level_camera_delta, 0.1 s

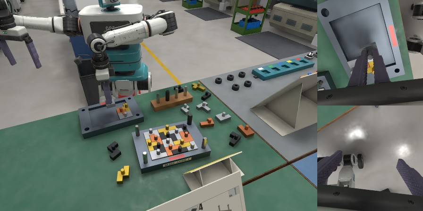R -622 419 841, 0 100 0, -97 -1 24, 128. L -232 539 717, 0 100 0, -22 0 98, 13. Base. Camera 638, -1 63 78, 100 2 0

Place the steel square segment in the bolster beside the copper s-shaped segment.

R500500500 L500505500500500500487 B500500500
